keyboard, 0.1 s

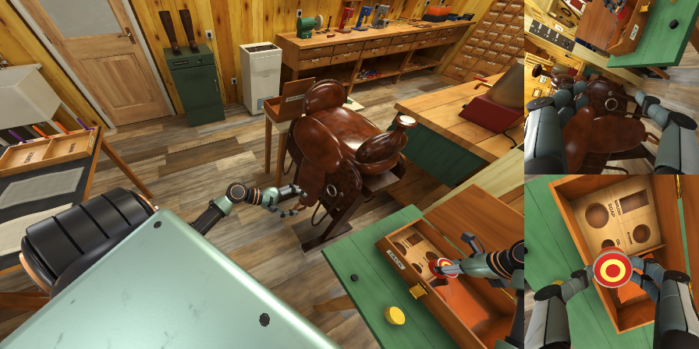R 579 608 126, 6 99 16, 99 -8 12, 45, tips 0 -31 144, 12 32 146, -12 31 146. L 134 569 339, 96 29 2, -25 85 -46, 67, tips 0 43 145, 12 -42 147, -12 -41 147. Base. Camera 756, 0 77 64, 100 0 0

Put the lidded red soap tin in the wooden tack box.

R> a10 f3 w20 k2 e6 j1 x15
